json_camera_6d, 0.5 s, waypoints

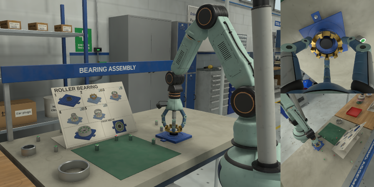R 173 170 1311, 0 99 16, 13 -16 98, 84, tips 0 -52 147, 43 24 147, -42 23 146. Base. Camera 1327, 1 -99 -17
{"arm": {"position": [0.173, 0.170, 1.311], "rotation": [-0.991, -0.025, 0.130, 0.132, -0.159, 0.978], "gripper": 0.084, "thumb": [0.000, -0.052, 0.147], "index": [0.043, 0.024, 0.147], "middle": [-0.042, 0.023, 0.146]}, "base": [0.000, 0.000, 0.000]}

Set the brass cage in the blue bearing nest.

{"arm": {"position": [0.176, 0.185, 1.313], "rotation": [-0.991, -0.025, 0.131, 0.133, -0.159, 0.978], "gripper": 0.050, "thumb": [0.000, -0.038, 0.145], "index": [0.024, 0.015, 0.143], "middle": [-0.023, 0.014, 0.143]}, "base": [0.000, 0.000, 0.000]}
